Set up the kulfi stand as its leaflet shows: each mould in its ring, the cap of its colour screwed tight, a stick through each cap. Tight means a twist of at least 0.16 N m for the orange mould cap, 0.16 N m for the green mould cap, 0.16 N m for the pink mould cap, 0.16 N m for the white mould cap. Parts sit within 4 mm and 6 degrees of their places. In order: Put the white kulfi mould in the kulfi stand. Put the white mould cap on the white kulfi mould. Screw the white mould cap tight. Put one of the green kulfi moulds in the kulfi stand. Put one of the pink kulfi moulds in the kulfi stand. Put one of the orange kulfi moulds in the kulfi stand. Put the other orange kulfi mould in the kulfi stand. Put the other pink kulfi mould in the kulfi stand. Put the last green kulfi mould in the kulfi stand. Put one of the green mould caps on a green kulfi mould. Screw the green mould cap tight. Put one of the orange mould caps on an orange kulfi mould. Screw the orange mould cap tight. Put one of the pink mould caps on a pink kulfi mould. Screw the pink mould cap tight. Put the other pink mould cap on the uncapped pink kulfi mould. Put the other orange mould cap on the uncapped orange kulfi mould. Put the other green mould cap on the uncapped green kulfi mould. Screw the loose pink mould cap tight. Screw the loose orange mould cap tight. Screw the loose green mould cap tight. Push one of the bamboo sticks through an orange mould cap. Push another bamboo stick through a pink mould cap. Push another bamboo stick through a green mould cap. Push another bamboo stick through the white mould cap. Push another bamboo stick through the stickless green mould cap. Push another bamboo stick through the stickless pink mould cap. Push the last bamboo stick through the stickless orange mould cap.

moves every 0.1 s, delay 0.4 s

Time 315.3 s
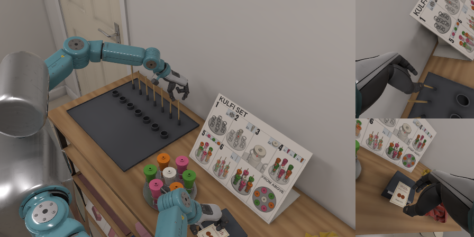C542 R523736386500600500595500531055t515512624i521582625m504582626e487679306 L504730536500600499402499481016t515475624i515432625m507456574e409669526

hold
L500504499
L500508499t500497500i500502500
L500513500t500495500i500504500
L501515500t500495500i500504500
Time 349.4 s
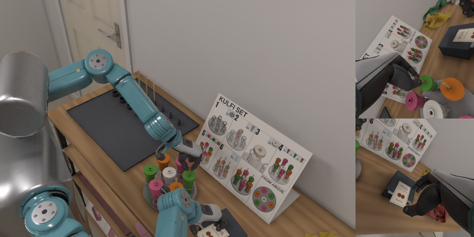C542 R523736385500600500595500531055t515512624i521582625m504582626e487678306 L514735444500600500400500491000t515464624i516445625m506456571e439660488

Lt500499500
Lt500499500i500501500
Lt500501500i500499500
Lt500502500i500498500
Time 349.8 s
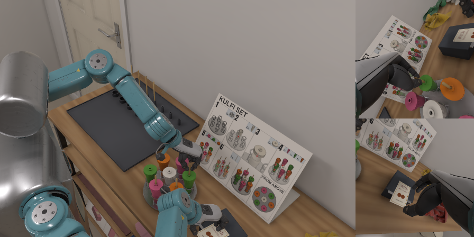C542 R524736385500600500595500531055t515512624i521582625m504582626e487678306 L513735444500600500400500491000t515464624i516446625m506456571e439660488

Lt500503500i500497500
Lt500503500
Lt500501500i499496500m500500501
Lm500500502
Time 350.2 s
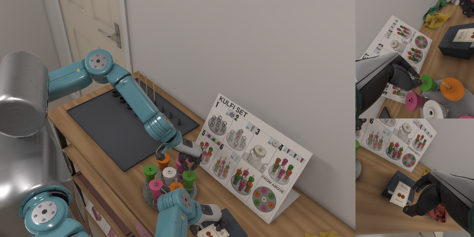C542 R524736385500600500595500531055t515512624i521582625m504582626e487678306 L514735444500600500400500491000t515464624i516445626m506456571e439660488

L500497500i499497500
L500492500m500500502
L500485501
L499477503m500500501
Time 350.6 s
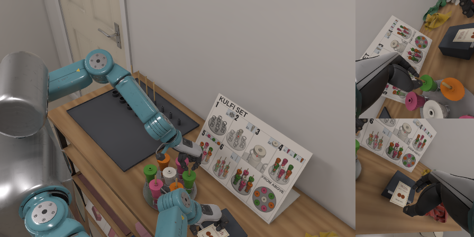C542 R524736385500600500595500531055t515512624i521582625m504582626e487678306 L514735444500600500400500491003t515467624i516442626m506456571e439660488

L497473509
L495475518500499500500e487482513
L491483529500498500500t500506500i500494500
L488492540500497500500t500508500i500492500
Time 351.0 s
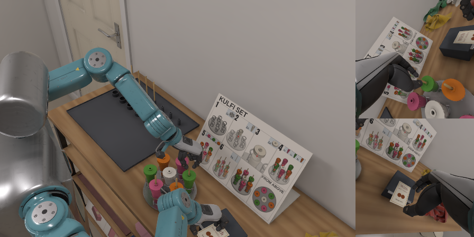C542 R524736385500600500595500531055t515512624i521582625m504582626e487678306 L514732444500600500400500491004t515467624i515440626m507456573e438658489

L486500548500497500500
L485503551500497501500e476500533
L485504552500497501500e475501531
L485504552500497500500e473502530
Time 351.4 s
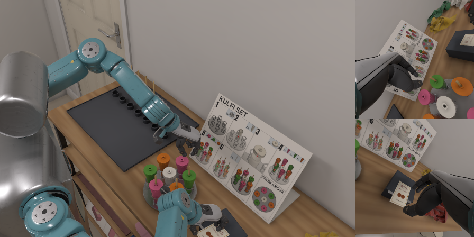C542 R524736385500600500595500531055t515512624i521582625m504582626e487678306 L511722451501600500401501489005t515468624i515439625m507456574e433652495

L485504552500496500500e472503528
L485505553500496501500e471504526
L485504552500497500500e473506523
L484504552500497500500e472505521
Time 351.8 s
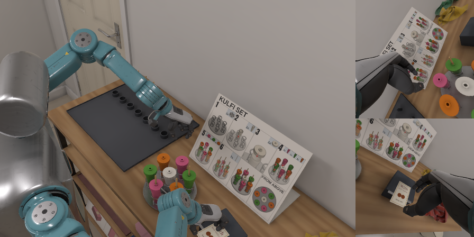C542 R524736385500600500595500531055t515512624i521582625m504582626e487678306 L505723473500600500401500485016t515474624i516432626m507456574e423652509

L484504552500497500500
L485504553500496501500
L485505552500496501500
L485504552500497500500e475515515
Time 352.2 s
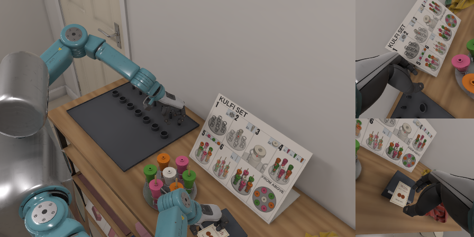C542 R524736385500600500595500531055t515512624i521582625m504582626e487679306 L498724495500600500402500480016t515475624i516432626m507456574e411654520

L485504553500497500500e476518514
L485505553501497500500e480513510
L485504552501496500500
L484504552500496500500
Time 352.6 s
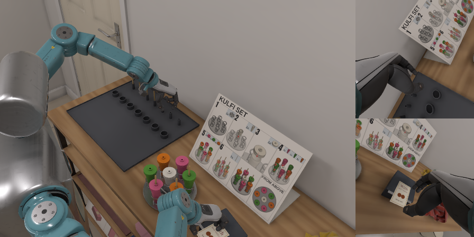C542 R523736385500600500595500531055t515512624i521582625m504582626e487678306 L492726517500600500403500475016t515475624i516432626m507456574e400658527

L485504552500497500500
L485505553500497500500
L486504549501497500500
L487503543501497500500
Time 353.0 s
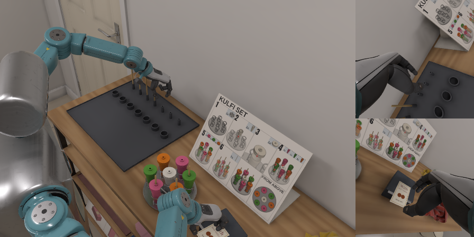C542 R523736385500600500595500531055t515512624i521582625m504582626e487678306 L485728540500600500404500471016t515475624i516432626m507456574e391664532

L490502534e502506500
L493502523500498500500e504503500
L497501513e502501499
hold
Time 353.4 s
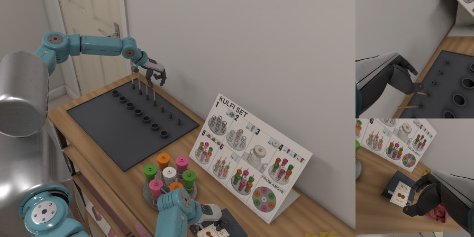C542 R523736386500600500595500531055t515512624i521582625m504582626e487678306 L479730562500600500406500466016t515475624i516432626m507456574e388669534

L500500501
hold
hold
L500504500
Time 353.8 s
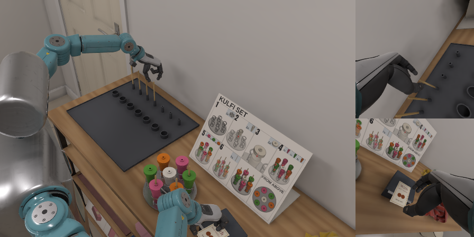C542 R524736385500600500595500531055t515512624i521582625m504582626e487679306 L475731572500600499407500464016t515475624i516432626m507456574e389671534

L500508500t500498501i499503500
L500512500t500496501i500505500
L500515500t500495500i500505500
L500513500
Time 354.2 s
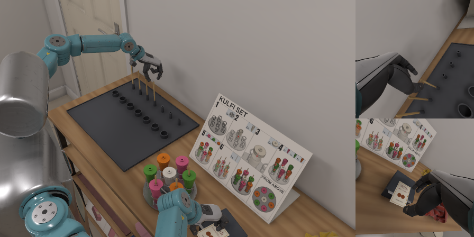C542 R524736385500600500595500531055t515512624i521582625m504582626e487679306 L475731573500600500407500464016t515475624i516432626m507456574e389671534

L500509500t500496499i500504499m500500499
Lt500498500i500502500m500500501
Li500503499m500501500
Lt500499500m500500499
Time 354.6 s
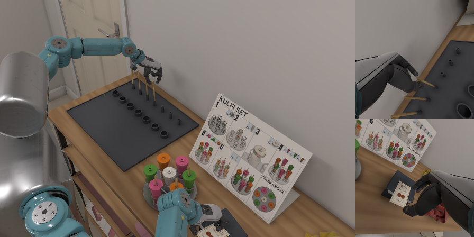C542 R524736385500600500595500531055t515512624i521582625m504582626e487679306 L475736573500600500407500464010t515471625i515436626m507456574e389674534

L500500500t500496500i500504500m499500500
Lt500495500m500500501
Lm500500501
Lt500495500i501504500
Lt500495500i501505500
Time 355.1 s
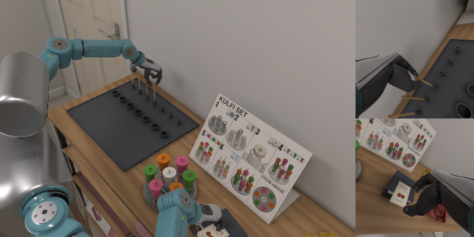C542 R524736385500600500595500531055t515512624i521582625m504582626e487679306 L475738573500600500407500464005t515468624i516440625m507456573e389675534

hold
Lt500498499i500502499
Lm500500498
Lm500500497
